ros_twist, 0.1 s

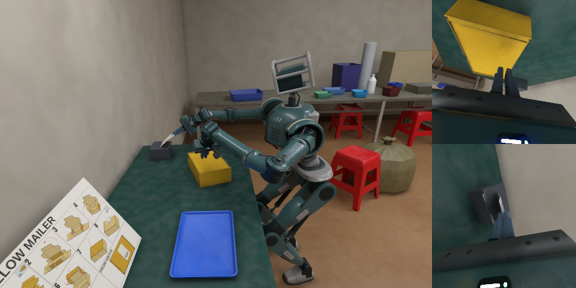R 657 -185 147, 86 -6 -50, 50 -4 87, 0. L 507 154 149, 12 -56 -82, 98 22 0, 6. Base. Camera 549 1241 672, -9 -92 -39, -99 11 -4

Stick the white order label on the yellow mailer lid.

right_twist: {linear: {x: -0.104, y: 0.091, z: 0.108}, angular: {x: -0.01, y: 0.01, z: 0.08}}
right_gripper: {position: 0.000}
left_twist: {linear: {x: 0.000, y: 0.000, z: 0.000}, angular: {x: 0.00, y: 0.00, z: 0.00}}
left_gripper: {position: 0.008}
cmd_vel: {linear: {x: 0.000, y: 0.000}, angular: {z: 0.00}}
